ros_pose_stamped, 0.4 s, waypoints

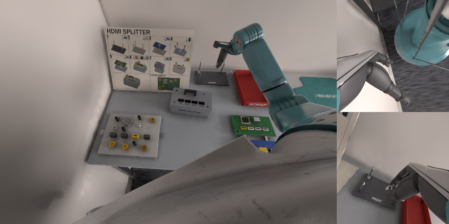R 510 -500 991, 9 11 -99, 76 -65 0, 2, tips 15 34 124, 16 57 125, 7 45 63. L -22 257 596, -71 0 -70, -70 3 71, 96, tips 15 12 123, 21 -106 124, 4 -106 125. Base. Head -26 57. Camera 106 -30 1430, 49 -23 -84, -43 -90 0
right_pose: {position: {x: 0.5104, y: -0.5003, z: 0.9910}, orientation: {x: -0.907, y: -0.416, z: -0.064, w: 0.032}}
right_gripper: {position: 0.0017}
right_thumb: {thumb_x: 0.0151, thumb_y: 0.0344, thumb_z: 0.1240}
right_index: {index_x: 0.0163, index_y: 0.0574, index_z: 0.1252}
right_middle: {middle_x: 0.0068, middle_y: 0.0449, middle_z: 0.0629}
left_pose: {position: {x: -0.0222, y: 0.2566, z: 0.5955}, orientation: {x: 0.644, y: -0.661, z: -0.268, w: 0.277}}
left_gripper: {position: 0.0960}
left_thumb: {thumb_x: 0.0151, thumb_y: 0.0120, thumb_z: 0.1231}
left_index: {index_x: 0.0212, index_y: -0.1057, index_z: 0.1242}
left_middle: {middle_x: 0.0041, middle_y: -0.1062, middle_z: 0.1253}
base: {forward: 0.0000, left: 0.0000, turn_left: 0.000}
head: {pan: -0.445, tilt: 1.001}

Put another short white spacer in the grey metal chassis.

right_pose: {position: {x: 0.5429, y: -0.5964, z: 0.9701}, orientation: {x: -0.919, y: -0.387, z: -0.064, w: 0.028}}
right_gripper: {position: 0.0007}
right_thumb: {thumb_x: 0.0171, thumb_y: 0.0444, thumb_z: 0.1210}
right_index: {index_x: 0.0177, index_y: 0.0480, index_z: 0.1219}
right_middle: {middle_x: 0.0068, middle_y: 0.0450, middle_z: 0.0629}
left_pose: {position: {x: -0.0222, y: 0.2566, z: 0.5956}, orientation: {x: 0.644, y: -0.661, z: -0.268, w: 0.277}}
base: {forward: -0.0001, left: -0.0001, turn_left: 0.000}
head: {pan: -0.443, tilt: 1.001}
